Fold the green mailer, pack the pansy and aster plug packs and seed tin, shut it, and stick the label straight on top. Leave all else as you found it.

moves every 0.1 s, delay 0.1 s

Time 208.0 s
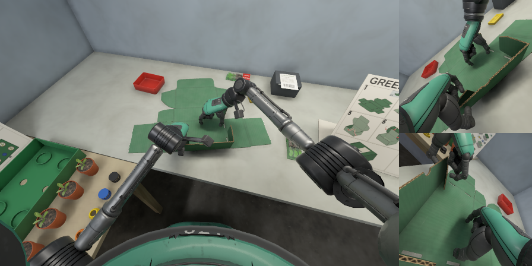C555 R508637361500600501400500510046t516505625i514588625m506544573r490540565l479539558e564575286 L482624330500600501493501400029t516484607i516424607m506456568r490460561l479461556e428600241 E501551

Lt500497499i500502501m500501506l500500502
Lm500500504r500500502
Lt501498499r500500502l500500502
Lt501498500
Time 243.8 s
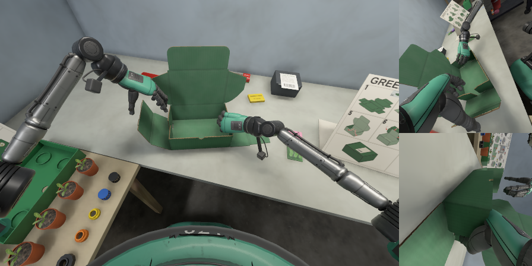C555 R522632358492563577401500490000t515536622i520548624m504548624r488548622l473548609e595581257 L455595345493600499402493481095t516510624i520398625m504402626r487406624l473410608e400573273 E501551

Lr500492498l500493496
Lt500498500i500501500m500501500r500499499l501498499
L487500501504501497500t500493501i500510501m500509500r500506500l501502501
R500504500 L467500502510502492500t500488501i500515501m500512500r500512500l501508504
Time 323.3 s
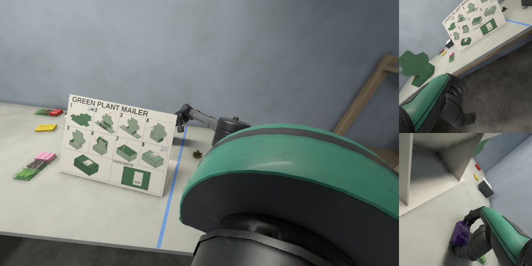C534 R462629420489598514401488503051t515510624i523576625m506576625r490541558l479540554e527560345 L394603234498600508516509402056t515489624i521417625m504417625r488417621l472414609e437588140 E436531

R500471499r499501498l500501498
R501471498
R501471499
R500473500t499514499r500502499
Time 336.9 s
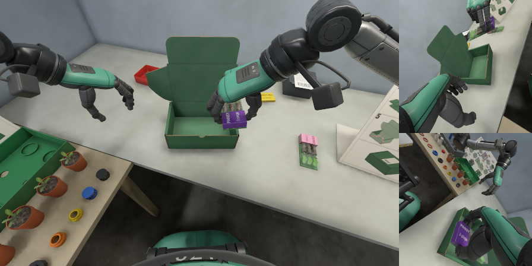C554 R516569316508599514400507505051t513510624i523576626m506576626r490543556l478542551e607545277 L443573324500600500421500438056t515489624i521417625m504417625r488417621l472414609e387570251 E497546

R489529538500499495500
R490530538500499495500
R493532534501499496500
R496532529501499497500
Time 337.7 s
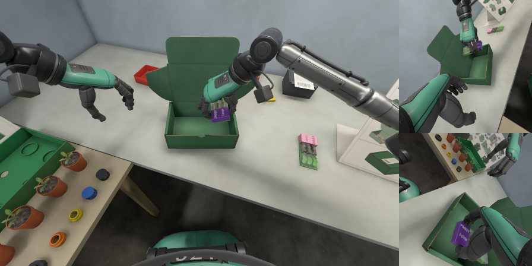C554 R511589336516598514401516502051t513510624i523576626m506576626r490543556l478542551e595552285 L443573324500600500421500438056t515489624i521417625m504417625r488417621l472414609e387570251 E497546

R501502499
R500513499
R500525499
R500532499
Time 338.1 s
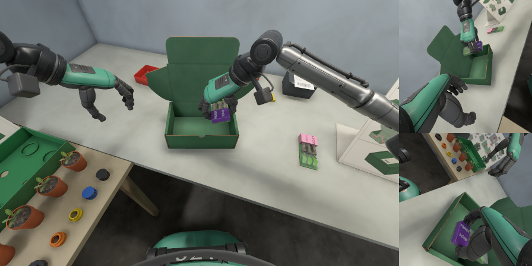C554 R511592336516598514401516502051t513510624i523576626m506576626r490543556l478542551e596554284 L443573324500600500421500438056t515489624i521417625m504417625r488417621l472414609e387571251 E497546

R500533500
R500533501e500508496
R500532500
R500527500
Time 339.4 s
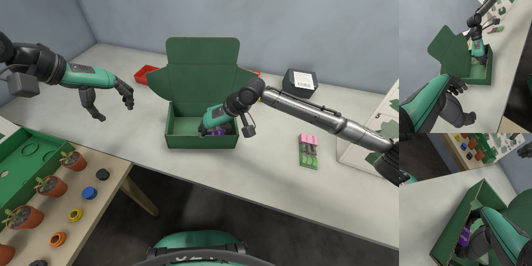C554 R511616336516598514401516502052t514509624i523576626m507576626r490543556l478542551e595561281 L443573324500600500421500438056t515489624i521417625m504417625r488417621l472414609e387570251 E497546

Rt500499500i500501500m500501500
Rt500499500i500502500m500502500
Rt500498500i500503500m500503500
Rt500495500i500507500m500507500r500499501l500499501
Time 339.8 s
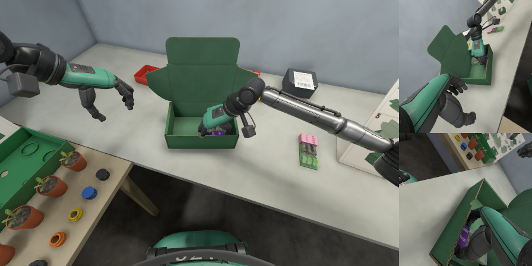C554 R511617336516598514401516502056t514507624i523578626m507579626r490543556l478542551e595561281 L443573324500600500421500438056t515489624i521417625m504417625r488417621l472414609e387570251 E497546

Rt500497500i500509500m500508500r500499502l500498504
Rt501500500r500498506l500499503
Rt501502500i500503500r500499504l501498503
Rm499501500r500499507l501499504
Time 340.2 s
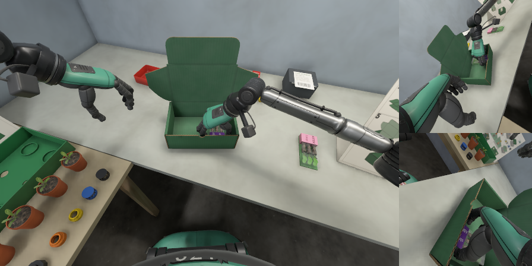C554 R511617336516598514401516502066t515505624i523587626m507586626r490541561l478540555e595561281 L443573324500600500421500438056t515489624i521417625m504417625r488417621l472414609e387570251 E497546

hold
Rt500501500r500499503l500501503
Rr500500502l500500502
Rr500500501
R500496500t500498500i500503500m500503500
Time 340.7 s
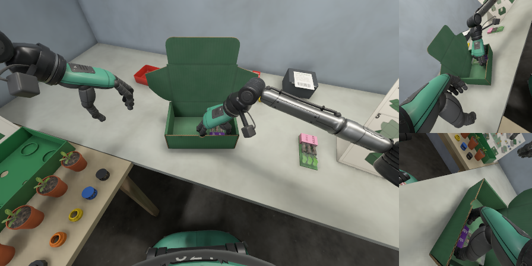C554 R511617336516598514401516502065t515507624i523587626m506587626r490540566l478539559e595561281 L443573324500600500421500438056t515489624i521417625m504417625r488417621l472414609e387570251 E497546

R499478500t500496500i500504500m500504500
R499457499
R501446499
R505448499500501500500
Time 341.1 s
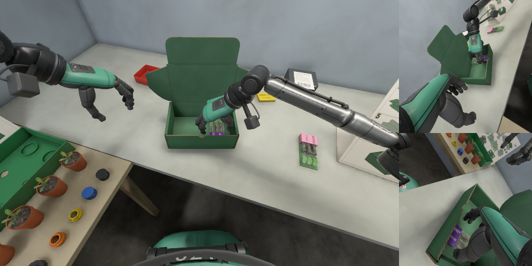C554 R511602336516598515401516502072t515503624i523590626m506590626r490540566l478539560e596557283 L443573324500600500421500438056t515489624i521417625m504417625r488417621l472414609e387570251 E497546

R518460498502502500500
R533474497504503500500
R546486496506504500500e535483471
R552493496506504500500
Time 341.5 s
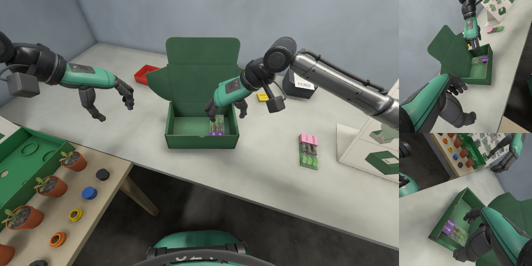C554 R523590335516597519401515507072t515503624i523590626m506590626r490540566l478539560e605551277 L443573324500600500421500438056t515489624i521417625m504417625r488417621l472414609e387570251 E497546

R554498496507504500500
R553501496507504500500
R553503496507505500500
R554505497506505501500
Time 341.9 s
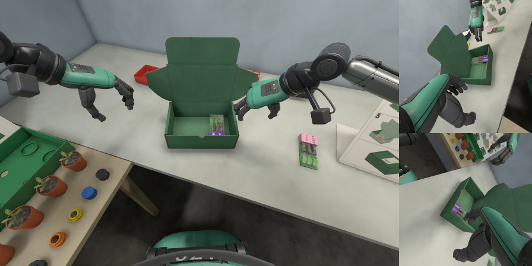C554 R545590334518594528402514515072t515503624i523590626m506590626r490540566l478539560e619542259 L443573324500600500421500438056t515489624i521417625m504417625r488417621l472414609e387570251 E497546

R554507497507504501500
R554509497507504500500
R553510497507505500500
R553511497507505500500
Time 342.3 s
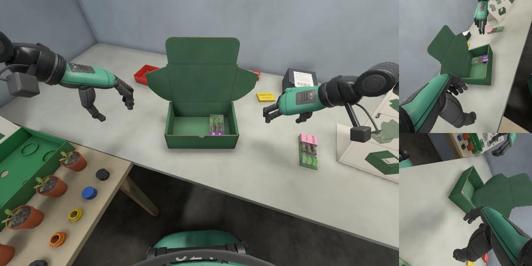C554 R568593334519591536403511522072t515503624i523590626m506590626r490540566l478539560e624530242 L443573324500600500421500438056t515489624i521417625m504417625r488417621l472414609e387570251 E497546

R553512497507504500500
R552512497506504500500
R550513497506505501500
R545517498506504501500
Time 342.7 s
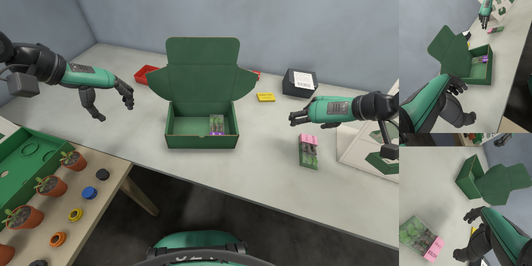C554 R589598332520588543405508529072t515503624i523590626m506590626r490540566l478539560e625520233 L443573324500600500421500438056t515489624i521417625m504417625r488417621l472414609e387570251 E497546

R528527499504502500500
R511535500
R500526500
hold
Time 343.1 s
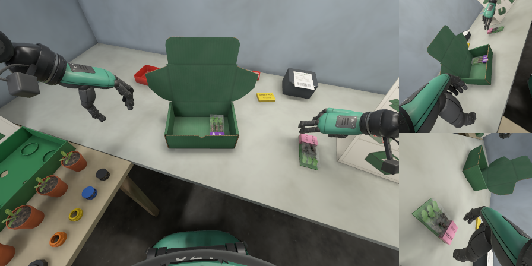C554 R596610332521587546405507531072t515503624i523590626m506590626r490540566l478539560e625523234 L443573324500600500421500438056t515489624i521417625m504417625r488417621l472414609e387570251 E497546

R499500500
R499499499
hold
R500500500
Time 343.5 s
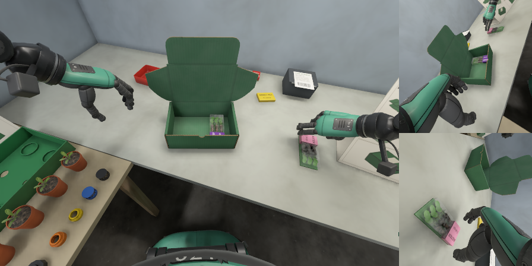C554 R596610332521586546405507531072t515503624i523590626m506590626r490540566l478539560e625523234 L443573324500600500421500438056t515489624i521417625m504417625r488417621l472414609e387570251 E497546

R501504500
R503512498
R503519498
R502523499
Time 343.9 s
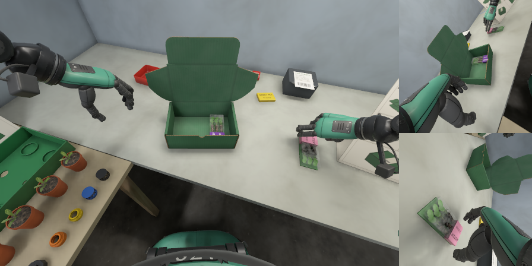C554 R597614332521586546405507531072t515503624i523590626m506590626r490540566l478539560e625525235 L443573324500600500421500438056t515489624i521417625m504417625r488417621l472414609e387570251 E497546

R501518500
R500510499
hold
hold
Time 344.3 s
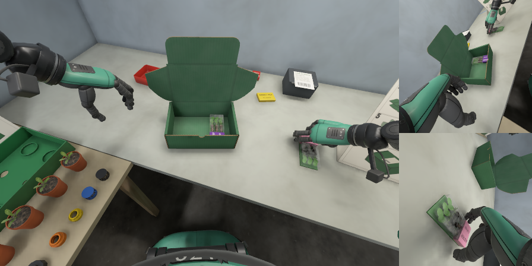C554 R597619331521586546405507531073t515503624i523590626m506590626r490540566l478539560e625527237 L443573324500600500421500438056t515489624i521417625m504417625r488417621l472414609e387570251 E497546

hold
Rt500506500i500496500m500495500
hold
Rt500506500m500495500
Rt500505500i500496500m500495500
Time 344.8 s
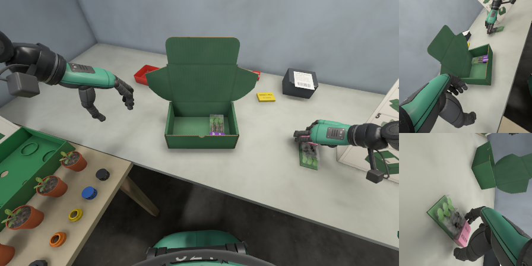C554 R597619331521586546405507531064t515508624i523587626m506586626r490540566l478539560e625527237 L443573324500600500421500438056t515489624i521417625m504417625r488417621l472414609e387570251 E497546

Rt500505500m500495500
Rt500505500i500496500m500495500
Rt500504500i500496500m500494500
Rt500499500i500496500m500498500
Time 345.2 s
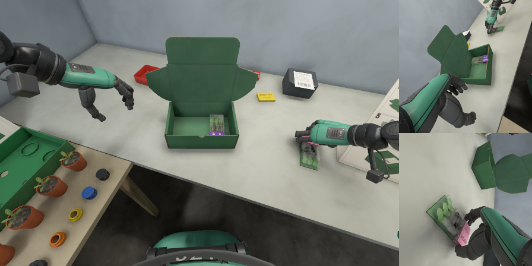C554 R597619331521586546405507531054t515513624i523583626m506581626r490540566l478539560e625527237 L443573324500600500421500438056t515489624i521417625m504417625r488417621l472414609e387570251 E497546

Ri500496500m500500499
Ri500495500
Rt500502500i501500500m500498500
Rt500507500i500499500m500496500r500500499l501500499
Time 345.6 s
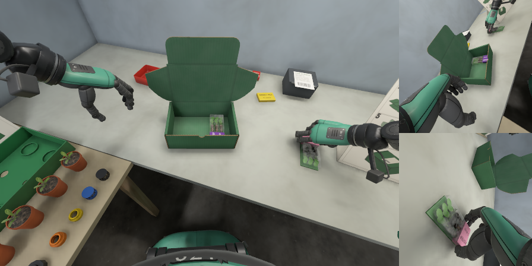C554 R597619331521586546405507531054t515511624i523579626m506580625r490540566l478539560e625527237 L443573324500600500421500438056t515489624i521417625m504417625r488417621l472414609e387570251 E497546

Rt500512499i500497499m500494499r500500497l501500497
Rt501513499i499495499
Rm500494499r500500497l501500497
Rt501512499i499494500m500493499r500500497l501501497
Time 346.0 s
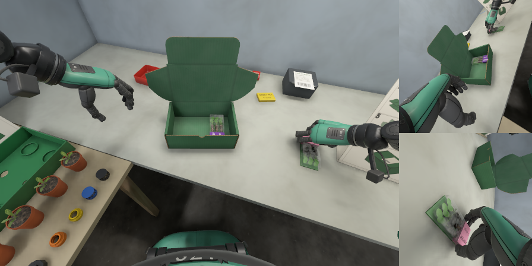C554 R597619331521586546405507531051t515513624i523580625m506579625r490540563l479539557e625527237 L443573324500600500421500438056t515489624i521417625m504417625r488417621l472414609e387570251 E497546

Rr500500497
Rr500500497l500500498
Ri500494499r500500497l500500498
R499487500
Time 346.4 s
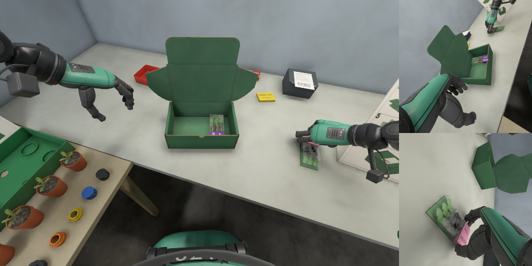C554 R597619331521586546405507531051t515513624i523579626m506578626r490540559l479539553e625527237 L443573324500600500421500438056t515489624i521417625m504417625r488417621l472414609e387570251 E497546

R497465500
R487454503r500501498l500501499
R470461506
R456474509
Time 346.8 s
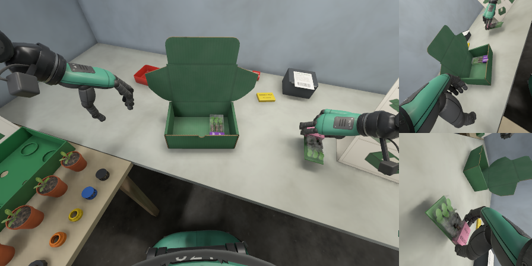C554 R592605333521586546405507531051t516513624i524579625m506578626r490541557l479540552e625522234 L443573324500600500421500438056t515489624i521417625m504417625r488417621l472414609e387570251 E497546

R448483512r499501499l500501499
R445487513500499500500
R444488512
R444487511500498499500r500502499
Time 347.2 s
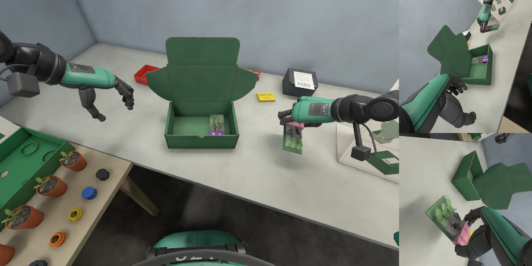C554 R570599338521586546405507530051t516513624i524579625m506578626r490542556l478541551e625529241 L443573324500600500421500438056t515489624i521417625m504417625r488417621l472414609e387570251 E497546

R444487508500495498500e492531531
R444487506500492497500e488528535
R445487505500490496500
R444489506499490496500
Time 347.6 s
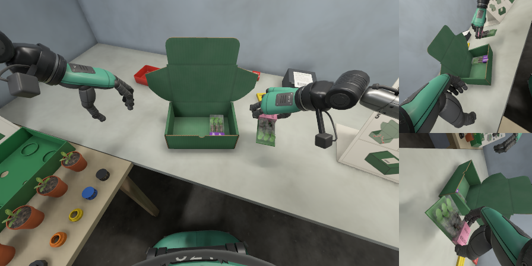C554 R547594341520586548403511521051t516513624i524579625m506578626r490543556l478541551e620542256 L443573324500600500421500438056t515489624i521417625m504417625r488417621l472414609e387570251 E497546

R444491509499490497500
R445492512499491497500
R445492513500492497500
R445492514500493497500e460512544
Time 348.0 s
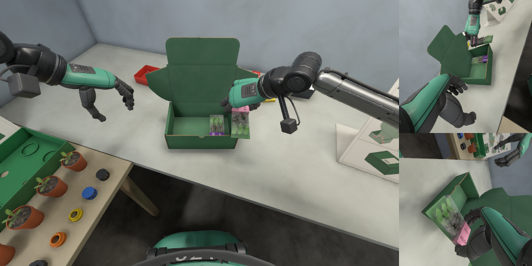C554 R524590345518585549402516508051t516513624i524579625m506578626r490543556l478541551e607553274 L443573324500600500421500438056t515489624i521417625m504417625r488417621l472414609e387570251 E497546

R444493515500493497500e457507541
R446497518500494498500
R449503522500495499500
R463507518500497499500
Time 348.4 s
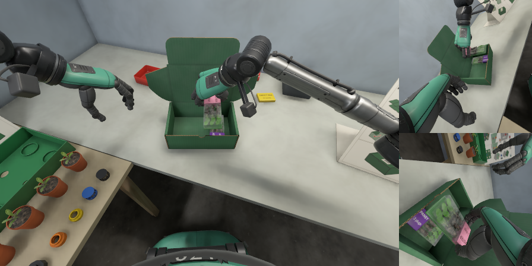C554 R501589353517585550402520499051t516513624i524579625m506578626r490543556l478541551e588555289 L443573324500600500421500438056t515489624i521417625m504417625r488417621l472414609e387571251 E497546

R481504510
hold
hold
hold
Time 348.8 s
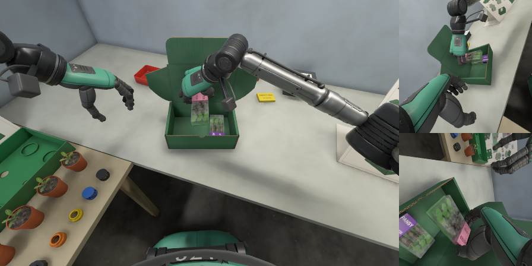C554 R496590355517585550402521498051t516513624i524579625m506578626r490543556l478541551e583556292 L443573324500600500421500438056t515489624i521417625m504417625r488417621l472414609e387570251 E497546

hold
hold
R500501500
hold
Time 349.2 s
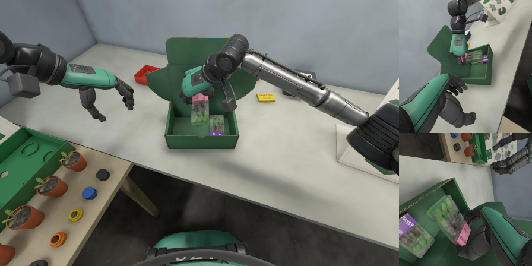C554 R496590355517585550402521498051t516513624i524579625m506578626r490543556l478541551e583556292 L443573324500600500421500438056t515489624i521417625m504417625r488417621l472414609e387571251 E497546

hold
hold
R497512500
R495524500
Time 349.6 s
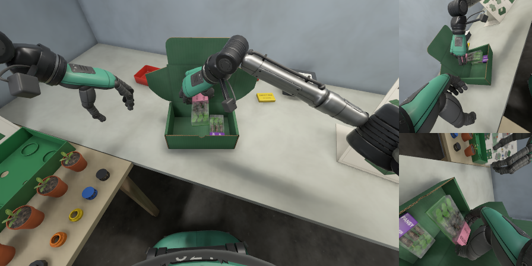C554 R496592355517585550402521498051t516513624i524579625m506578626r490543556l478541551e583557292 L443573324500600500421500438056t515489624i521417625m504417625r488417621l472414609e387571251 E497546

R496532499
R498532500
R499533500
R500532500
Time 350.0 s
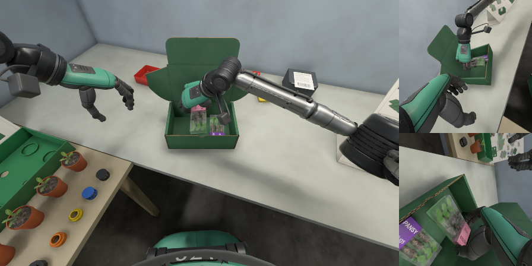C554 R495606355517585550402521498051t516513624i524579625m506578626r490543556l478541551e581562290 L443573324500600500421500438056t515489624i521417625m504417625r488417621l472414609e387571251 E497546

R500527500
R501522500
R500518499
R500515499
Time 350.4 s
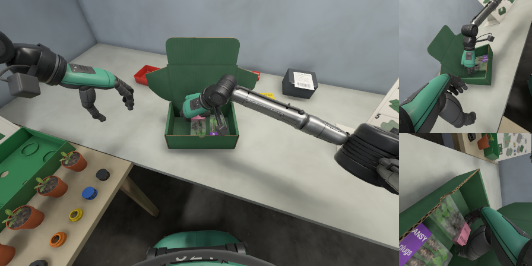C554 R495616355517585550402521498051t516513624i524579625m506578626r490543556l478541551e581565288 L443573324500600500421500438056t515489624i521417625m504417625r488417621l472414609e387571251 E497546

R500509500
hold
hold
Rt500506499i500498500m500497499
Rt500499500i501500500m500499500
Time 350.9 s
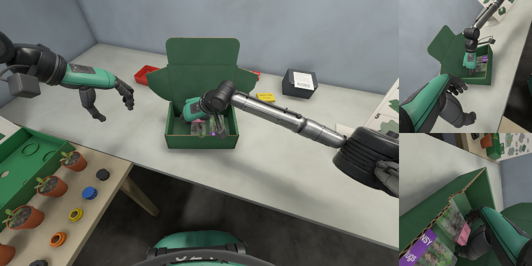C554 R495618355517585550402520498051t516513624i523579625m506578626r490543556l478541551e580566288 L443573324500600500421500438056t515489624i521417625m504417625r488417621l472414609e387571251 E497546

Ri500501500m500501500
Rt500499500i500502500m500502500
Rt500499500i500503500m500503500
Rt500498500i500504500m500503500
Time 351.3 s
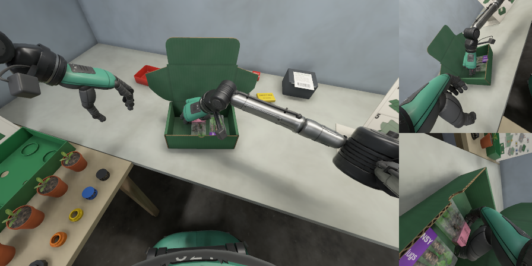C554 R495618355517585550402520498055t515510624i523579625m506580625r490543556l478541551e580566288 L443573324500600500421500438056t515489624i521417625m504417625r488417621l472414609e387571251 E497546

Rt500496500i500507500m500506500r500498504l500500502
Rt500498500i501508500l500499503
Ri501508500r500498507l501498506
Rt500501500i501508500
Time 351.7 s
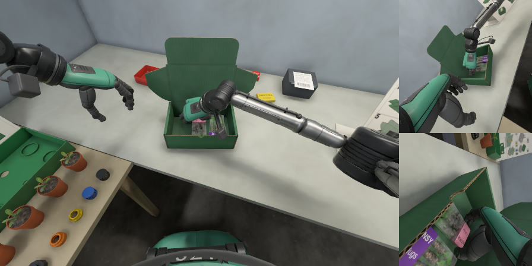C554 R495618355517585550402520498062t515507624i523583625m506586625r490541560l478540554e580566288 L443573324500600500421500438056t515489624i521417625m504417625r488417621l472414609e387571251 E497546

Rr500500504l500500503
Ri502506501r500500502l500500502
Rr500500502l500500502
Ri502505500
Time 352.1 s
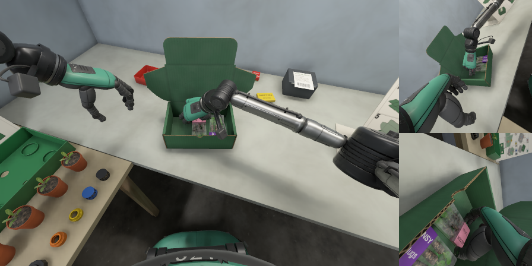C554 R495617355517585551402520498063t515508624i523586626m506586625r490541565l478540558e581566288 L443573324500600500421500438056t515489624i521417625m504417625r488417621l472414609e387571251 E497546

Rr500500501
R500489500 L499495504
R500466500 L496486511501499499500
R501446500i500499500e507478510 L494478517
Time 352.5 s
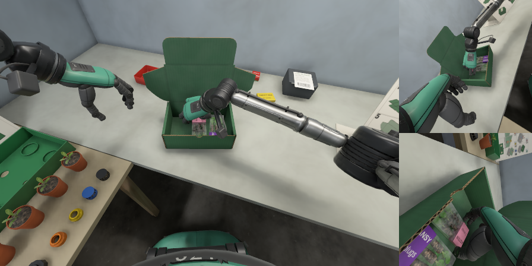C554 R495612355517585550402520498065t515508624i525590625m506586625r490541566l478540559e581564288 L442570326500600501421501438056t515489624i521417625m504417625r488417621l472414609e387570253 E497546

R505441497499501500500i499496500 L493476519501498498500
R516446494498503501500i499496500 L494476519501498498500
R531456489498505503500i499497500 L493477518502498499500
R544467485497508504500 L494477518502498499500
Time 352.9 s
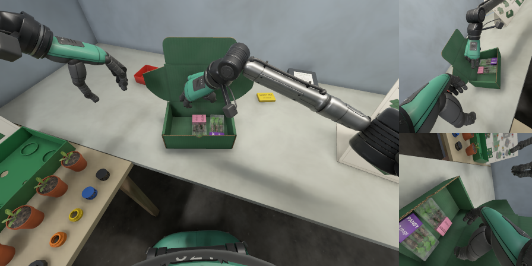C554 R501590353517586549402518502063t515508624i524586625m506586625r490541566l478540559e588556289 L439561334503600502423504436056t515489624i521417625m504417625r488417621l472414609e389565261 E497546

R551474483496509505500 L494476518502498499500
R553477483496509505500 L494476519501498499500
R554478483496509505500 L493477519502498498500
R554479486496510505500 L493477519
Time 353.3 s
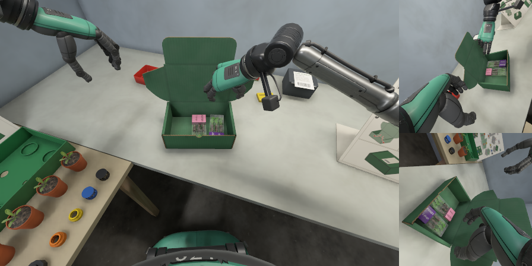C554 R522580346516589542402511513062t515508624i523586625m506586625r490541566l478540559e605550277 L437551342505600504425506434056t515489624i521417625m504417625r488417621l472414609e391560268 E497546

R555480491496511505500 L493477518502499499500
R555483500495512506500 L493476518502498499500
R555487512495512507500 L494477518502498498500
R553491525495512506500 L493477519501498498500
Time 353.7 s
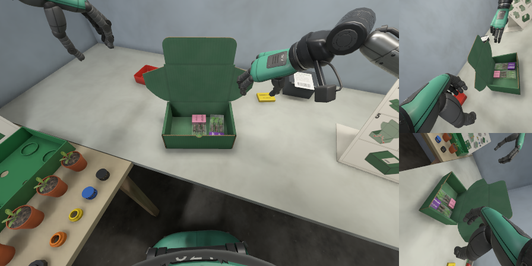C554 R545573346514593535404504529062t515508624i523586625m506586625r490541566l478540559e616543264 L434542349507600507426509433056t515489624i521417625m504417625r488417621l472414609e394554275 E497546

R549494534496511505500e502494498 L493477519501498499500
R543496542497508504500 L493477519502498499500
R536498547499505502500 L493477519502498499500
R531500551500502501500 L493477519502498499500
